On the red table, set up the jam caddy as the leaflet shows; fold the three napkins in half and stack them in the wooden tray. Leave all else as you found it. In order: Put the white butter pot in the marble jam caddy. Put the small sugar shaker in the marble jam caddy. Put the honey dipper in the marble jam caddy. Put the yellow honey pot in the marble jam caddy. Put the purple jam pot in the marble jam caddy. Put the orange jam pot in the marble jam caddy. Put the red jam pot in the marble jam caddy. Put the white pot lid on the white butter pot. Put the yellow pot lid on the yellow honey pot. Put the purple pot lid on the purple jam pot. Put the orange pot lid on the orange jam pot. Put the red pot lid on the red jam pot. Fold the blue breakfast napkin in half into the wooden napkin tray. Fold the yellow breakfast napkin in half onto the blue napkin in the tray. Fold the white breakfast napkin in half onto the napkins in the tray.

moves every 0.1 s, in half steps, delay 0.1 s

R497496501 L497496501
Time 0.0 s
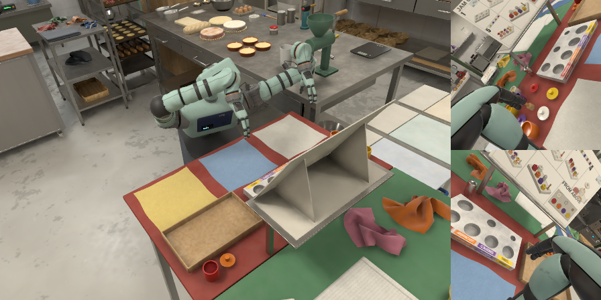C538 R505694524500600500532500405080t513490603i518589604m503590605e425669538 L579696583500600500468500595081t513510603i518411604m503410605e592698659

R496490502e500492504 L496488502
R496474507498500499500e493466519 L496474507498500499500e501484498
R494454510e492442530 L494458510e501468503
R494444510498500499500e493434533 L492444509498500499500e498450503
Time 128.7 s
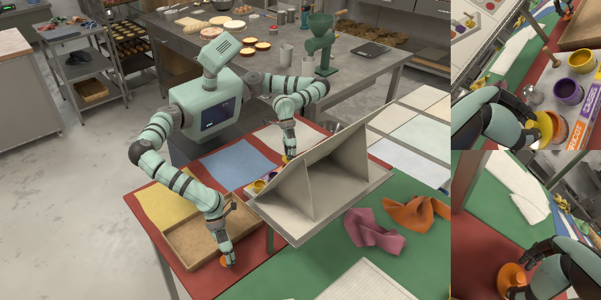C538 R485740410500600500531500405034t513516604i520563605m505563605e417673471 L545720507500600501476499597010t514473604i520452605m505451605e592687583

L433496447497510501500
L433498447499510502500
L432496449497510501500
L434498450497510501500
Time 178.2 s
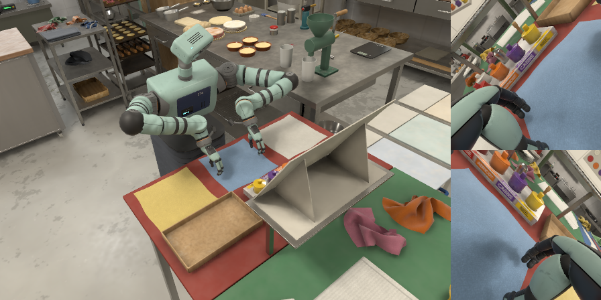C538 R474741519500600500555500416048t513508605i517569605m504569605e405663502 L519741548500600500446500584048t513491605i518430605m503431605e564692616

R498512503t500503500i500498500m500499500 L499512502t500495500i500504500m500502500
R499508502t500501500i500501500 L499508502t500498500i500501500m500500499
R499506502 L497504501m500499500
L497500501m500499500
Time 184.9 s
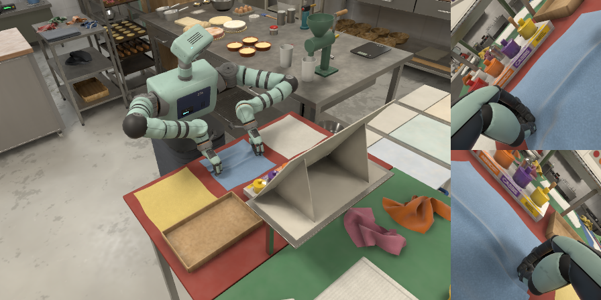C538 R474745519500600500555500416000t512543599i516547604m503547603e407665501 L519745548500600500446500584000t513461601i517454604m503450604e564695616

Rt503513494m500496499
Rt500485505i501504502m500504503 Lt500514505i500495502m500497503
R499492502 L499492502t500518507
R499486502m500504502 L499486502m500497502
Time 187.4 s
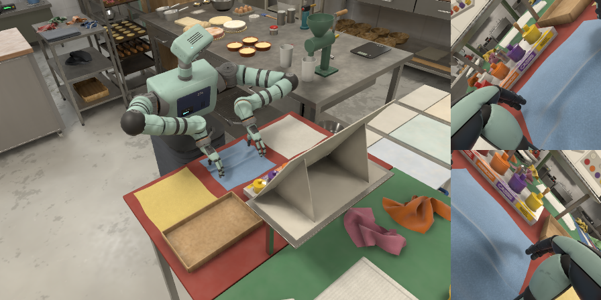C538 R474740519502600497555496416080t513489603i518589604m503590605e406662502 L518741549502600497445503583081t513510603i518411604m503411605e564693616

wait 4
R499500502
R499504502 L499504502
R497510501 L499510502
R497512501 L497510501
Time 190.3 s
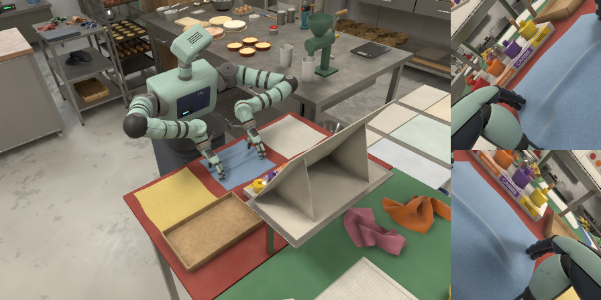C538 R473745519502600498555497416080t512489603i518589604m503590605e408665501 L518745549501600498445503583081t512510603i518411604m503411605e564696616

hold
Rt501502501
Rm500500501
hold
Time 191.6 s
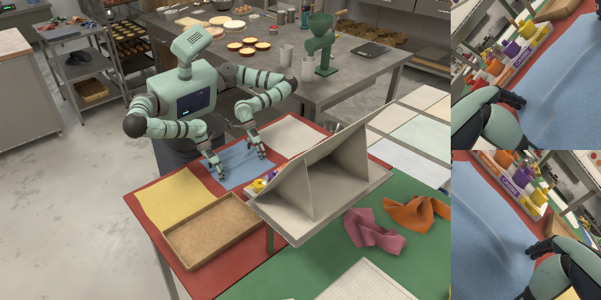C538 R473745519501600498555498416080t513491603i518587605m503589605e407665501 L518745549501600498445502584081t513508604i518412605m503410605e563696616

Lt501495501
Rt500503500 Lt501496500m501506501
R500504500t500503501
Lm501506501
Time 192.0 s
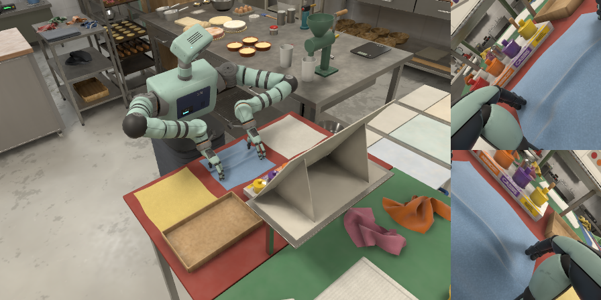C538 R474745519501600499555498416080t513493603i518587605m504587604e407665501 L518745549501600498445502584081t514507603i518413605m504411605e564696616

Rm500497501 Lm501507501
hold
Lt500497501m500507501
Rm500497501
Rt500503500 Lm500507501
R497502501
Rm500498501
Rt500503501 Lt500496501m500507501
hold
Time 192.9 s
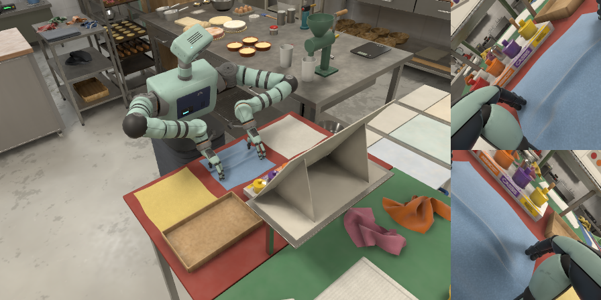C538 R473745519501600498555498416080t513494603i518587605m504587605e407665501 L518745549501600498445502584081t513508603i518413605m504412605e564696616

Rm500497501 Lt499496500
hold
Rt499502500
Lt499496501
Rm500498501
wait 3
Rt499502501m499498501
hold
hold
Rt499502500m499498500 Lt499497500
hold
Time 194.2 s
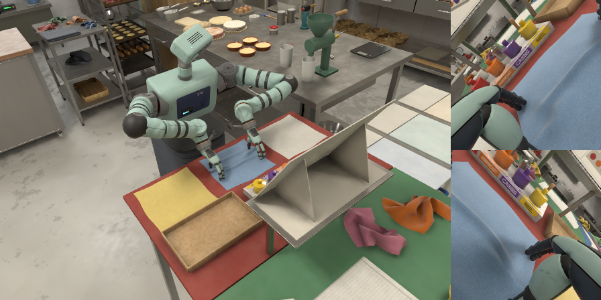C538 R473745520501600498555498416080t513495604i518587605m503588605e407665501 L518745549501600498445502584081t513507603i518413605m503413605e563696616

hold
Rm500498500
Lm500506501
hold
hold
hold
hold
hold
Lm500505501
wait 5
Rt500502500
hold
hold
hold
hold
Rt499505502i500498501m499496501 Lt499495501i500502500m500508501
R500504500m499495501
Rt499505501i500499500 Li500501500
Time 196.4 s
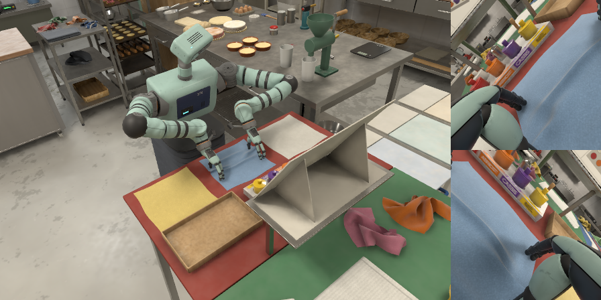C538 R474745519501600498555498416079t513494604i518586605m503587605e407665501 L518745549501600498445503584081t513507603i518415605m503413605e563696616

Rt500504500 Lm500508501
Rm500495500
Lm500509501
R498504499 Lt499495501
hold
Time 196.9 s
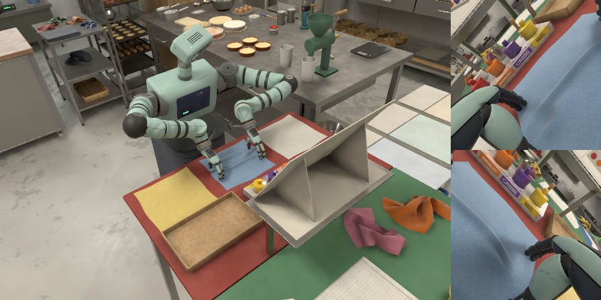C538 R474745519501600499555498416078t513495604i518586605m503586605e407665501 L518745549501600498445503584080t513507603i518414605m503414605e563696616

hold
Rm500495501
L499506502
hold
L499504502
Lt499496501
Lm501508500
L499506502
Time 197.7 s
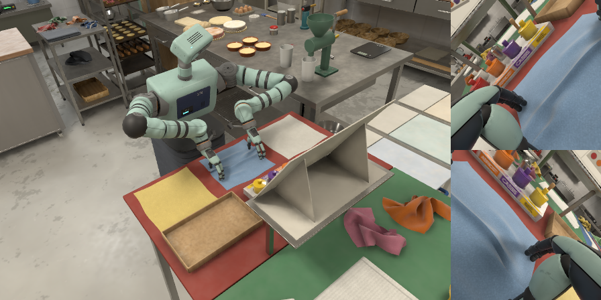C538 R474745519501600498555498416078t513495603i518586605m503586605e407665501 L518745549501600498445503584079t513506603i518414605m503415605e563696616

hold
Lm500505500
Rt499503501 L499504502
Lm500504500
Rm501496501 Lm500502501
hold
Lm500501501
Rt499503500
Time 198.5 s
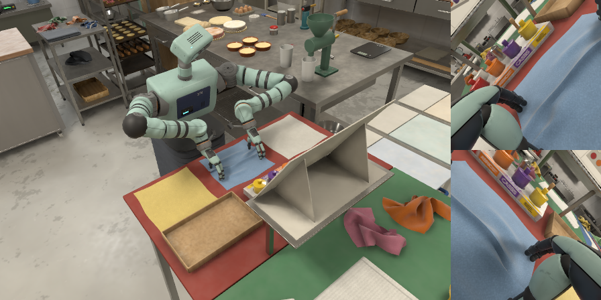C538 R474745519501600498554498416078t513495604i518586605m504585605e407665501 L518745549501600498445502583078t513506604i518414605m504417605e563696616

Lt500497500m499500501
hold
Lm499499500
hold
Rm500496500 Lm500499500
Lm500498500
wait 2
Lm499497500
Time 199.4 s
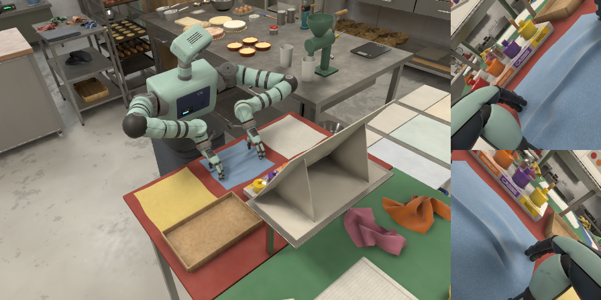C538 R473745519501600498555498416077t513495604i518586605m503586605e407665501 L518745549501600498445502584078t513504603i518414605m504415605e563696616

hold
hold
Rm500497501 Lm499496500
Lt501498500
hold
Lm500496500
hold
Lm500496500
Lm500495500
hold
hold
hold
Lm499496500
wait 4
Rt499504501i500498500m500494500 Lt501497502i500502500m500498500
Lm500499500
Rt499503501i500496500m500495500 Lt500497502i500503500m500503500
Lt500492501i500502501m500501500
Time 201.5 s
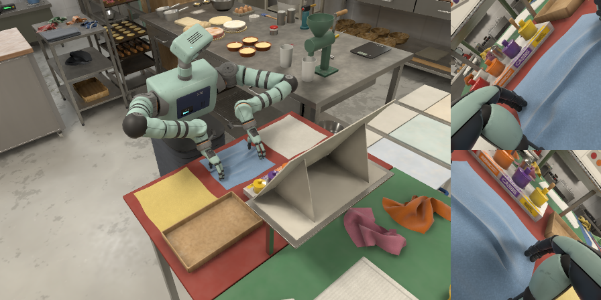C538 R474745519501600499555498416076t513494604i518583605m503584605e407665501 L518744549501600498445502584077t513505605i518417605m503415605e564695616

Rm500496500 Lt500485501i500506502m500503500
Rt499505501m500495500 Lt500478500i500511502m500505500
Rt500504501i500499500m500498500 L500504500t501468498i499517501m500509500
Rt500510502i500494501m500497501 L500504500t502465496i499520500m500510500
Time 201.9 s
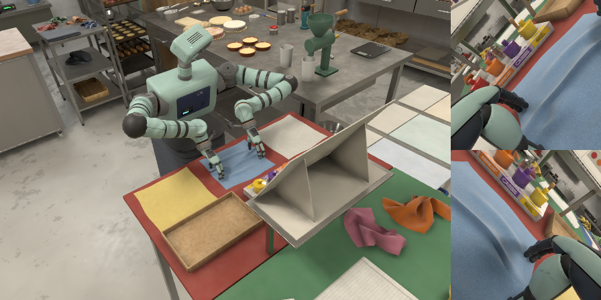C538 R473745519501600499555499416072t513496604i518581605m503582605e407665501 L518744549501600499445501584061t512496605i517426607m503420605e564695616

Rt500517501i499489501m500495500 Lt502471496i500514499m500508500
Rt500521501i499487501m500494501 Lt501482495i500513497m500511499
Rt501529499i499485500m500491500 Lt500496498i500510497m500508499
Rt501532498i500484499m500491500 Lt499511502i500501499m500501500
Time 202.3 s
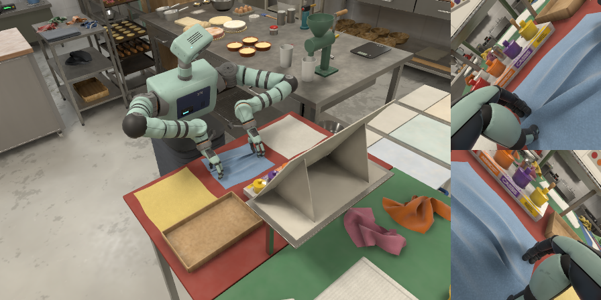C538 R474744520501600499555499416059t512502605i517570606m503577605e407665501 L518745549501600497445503583021t514467601i517437605m503432605e564696616

R498504499t501526498i500489499 Lt499526504i500489500m500493500
Rt501521497i500493498m500493499 Lt499529503i501486500m500490500
R500504496t500495499i501511500m500499500 Lt499525501i501486499m500491500
Rt500484499i501518500m500507500 Lt500525500i500494500m500496501
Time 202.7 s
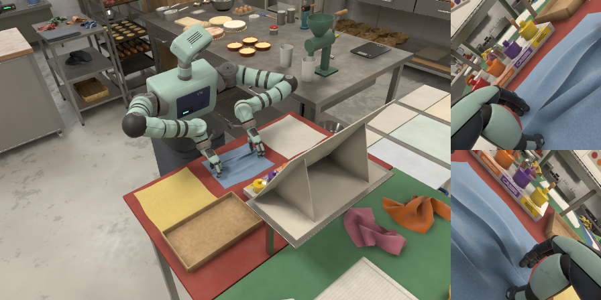C538 R473744520501600499555499416036t513515604i517561605m504569605e407665501 L518744549501600498445503583049t513485604i518424605m503423605e563695616

R499498502500500500500t500480499i500517500m500509500 L499498502500500500500t500524498
Rt500480499i500509500m500507500 Lt500524497
Rt501485498 Lt500517497
Rt500499500m500503501 Lt500499501
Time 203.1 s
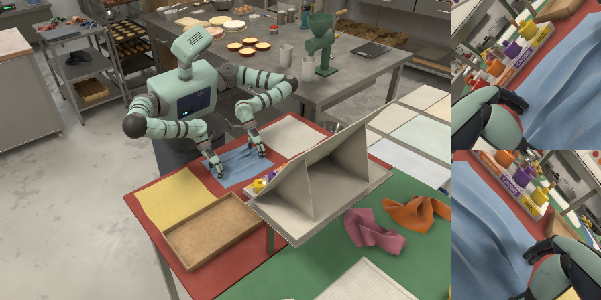C538 R473744520500600500555499416070t513495604i518578605m503577605e407665501 L518744549501600498445502583075t513509602i517422605m503422606e564695616

Rt500505501 Lt500491502
Rt500507501m500500501 Lt500490502i500502500
Rm500499500 Lt500485502i500507501m500504500
Lt501478501i500514500m500508499
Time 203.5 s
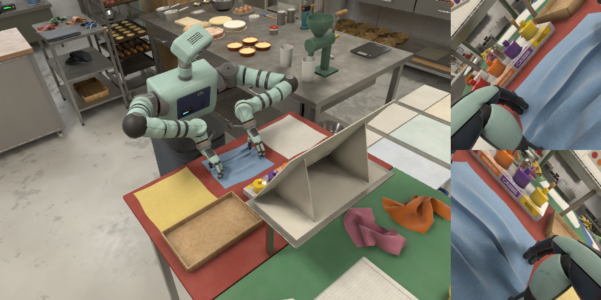C538 R473744520501600499555499416065t513500604i518578605m503578606e407665501 L518744549501600498445502583064t513500605i517424606m503423606e564695616

hold
Lt500503499i500493499m500497500
Lt500511498
Lt499513498
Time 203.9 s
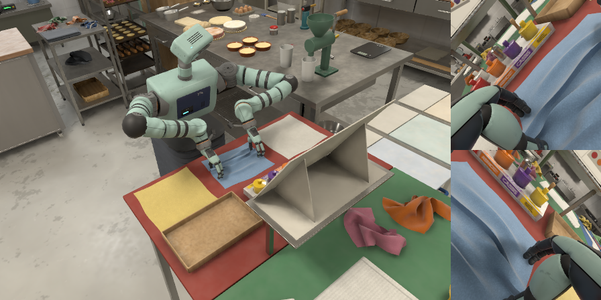C538 R473744520501600499555499416063t513501604i518578605m503577605e407665501 L518744549501600498445502583056t513493605i517426606m503425605e564695616

Lt499511499
Rm500501500 Lt499508499
Lt500505499
Lt500501500
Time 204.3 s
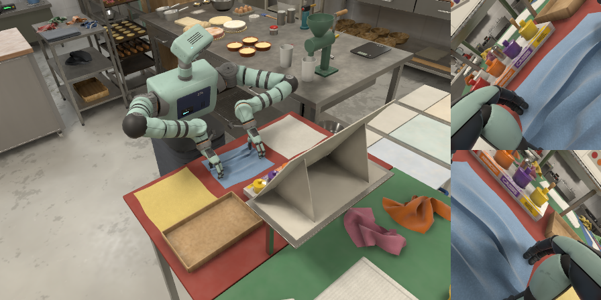C538 R473744520501600499555499416064t513501604i518578605m503577605e407665501 L518744549501600498445502583069t512504604i517422605m503423605e564695616

Lt501497501
Lt500495501
hold
Lt500496500
R500498500502500501500 L500498500502500501500t500496500
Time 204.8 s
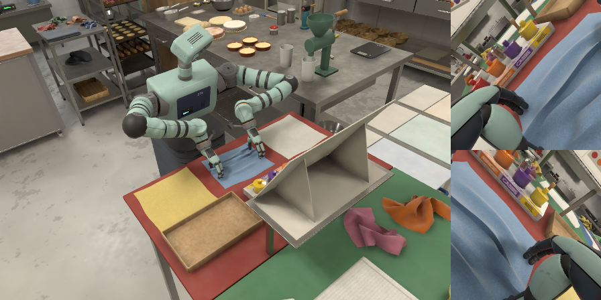C538 R473744520501600499555499416064t513501604i518578605m503577605e407665501 L518744549501600498445502583066t512501604i517422605m503423605e564695616

R500496500509500505500 L501498498510500506500
R501496498516500512500 L501496498519500511500
R501496498520500514500 L501496498521500515500t500501500m500499500
R501498498519500511500 L501498498520500514500
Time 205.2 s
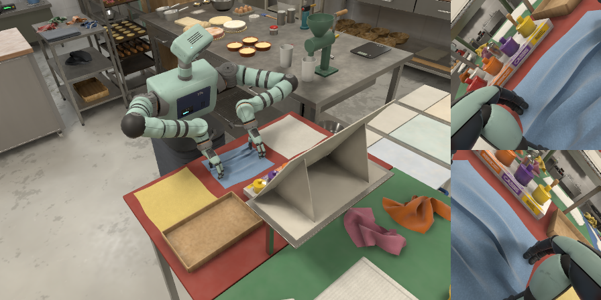C538 R473744520495600508554509417064t513501604i518578605m503578605e405664501 L519744549496600507445491583063t513498604i517422605m503423605e563693615

R499500497519500511500 L501500498518500513500
R499502497516500512500 L501502498516500512500
R500504500509500508500
L497506501505500503500
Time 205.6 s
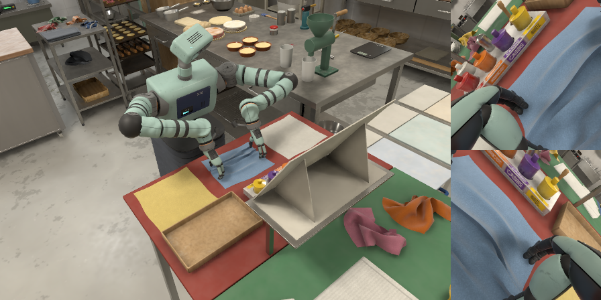C538 R474742519488597519553522418064t513501604i518578605m503578605e404664501 L519742548488598518446478582065t512499604i517422605m503422605e563691614

R501504498 L500506500i501501501
R503504495 L503504495
R504504493 L505504491m500499501
R506504490 L508504491i501498500m500498501
